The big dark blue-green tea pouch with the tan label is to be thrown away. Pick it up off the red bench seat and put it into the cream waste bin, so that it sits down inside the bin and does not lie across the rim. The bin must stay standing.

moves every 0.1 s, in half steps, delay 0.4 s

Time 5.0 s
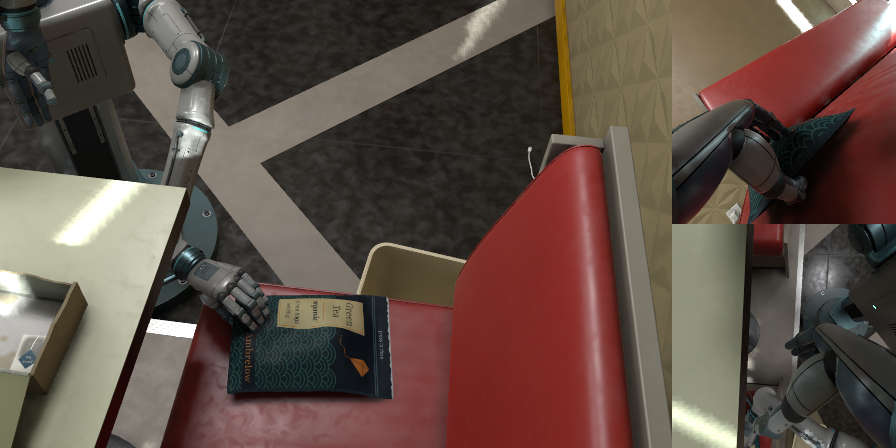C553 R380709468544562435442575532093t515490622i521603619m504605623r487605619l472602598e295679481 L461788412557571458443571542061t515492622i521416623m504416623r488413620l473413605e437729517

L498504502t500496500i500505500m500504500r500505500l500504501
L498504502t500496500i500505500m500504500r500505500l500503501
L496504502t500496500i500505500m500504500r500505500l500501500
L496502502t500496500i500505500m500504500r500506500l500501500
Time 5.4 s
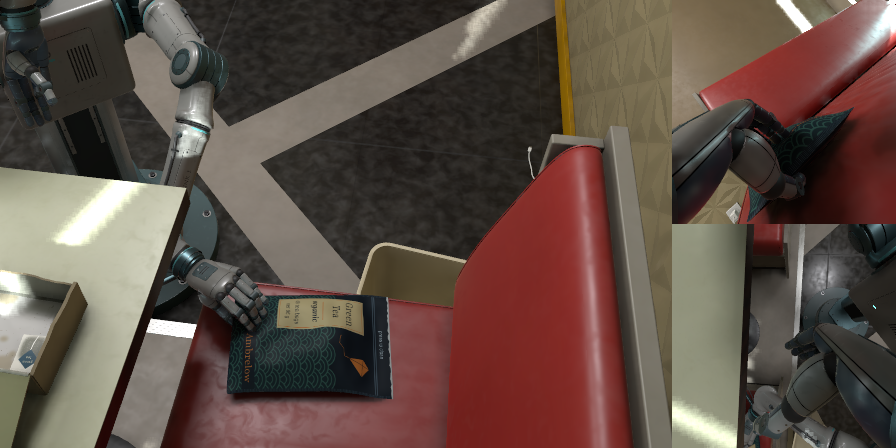C553 R380709468544562435442575532093t515490622i521603619m504605623r487605619l472602598e295679481 L460789412557571458443571542052t515488622i521422623m504422623r488418620l473412605e437729517

L496502502t500496500i500505500m500504500r500506500l500503501
L496504502t500496500i500505500m500504500r500506500
L496504502t500496500i500505500m500504500r500506500l500501500
L496504504t500495500i500506500m500504500r500506500l500504501
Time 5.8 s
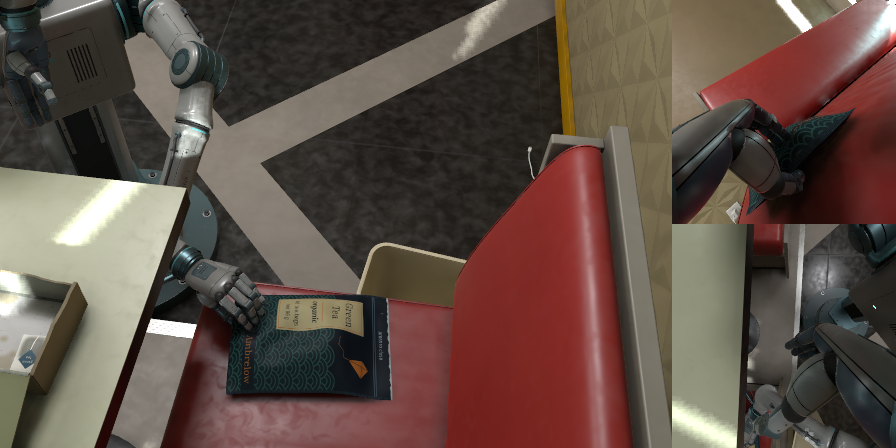C553 R380709468544562435442575532093t515490622i521603619m504605623r487605619l472602598e295679481 L459789413557571458443571542043t515485622i521427623m504427623r488424620l473417606e437729517

L496502504t500495500i500506499m500504500r500506500l500504501
L498502502t500495500i500506499m500504500r500506500l500505501
L496502502t500495500i500505499m500504500r500506500l500505501
L496504502t500494500i500503500m500504501r500506500l500505500
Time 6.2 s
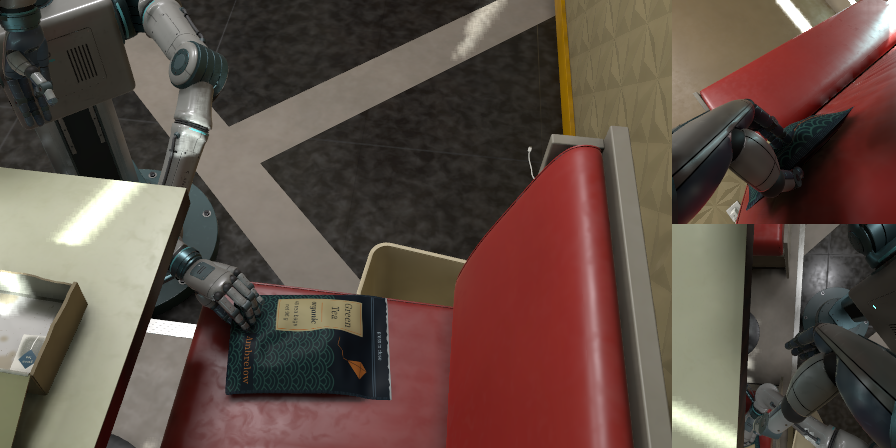C553 R380709468544562435442575532093t515490622i521603619m504605623r487605619l472602598e295679481 L459790413557571458443571542034t515481622i521432623m504431623r488431620l473419607e437729516

L496504502t500494500i500503500m500504501r500506500l500505500
L496504502t500493499m500505500r500506500l500505500
L496502502t500493499i500504499m500506499r500506500l500507500
L498502502t500493500i500505499m500506500r500506500l500506500
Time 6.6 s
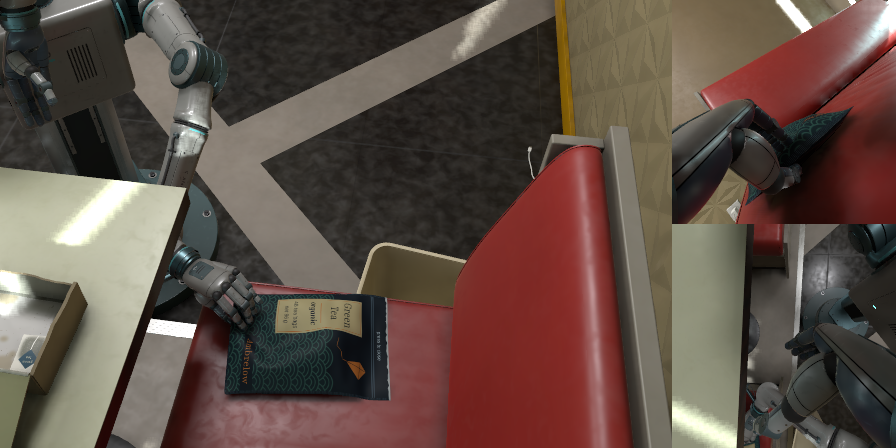C553 R380709468544562435442575532093t515490622i521603619m504605623r487605619l472602598e295679481 L458790414557571458443571542025t515477622i521438623m504436623r488439620l473424607e437729516

Lm500505500r500506500l500505500
Lt500494500i500502500m500505500r500505499l500504500
Lt500493499i500505499m500506499l500504500
Lt500492499m500506500l500504500
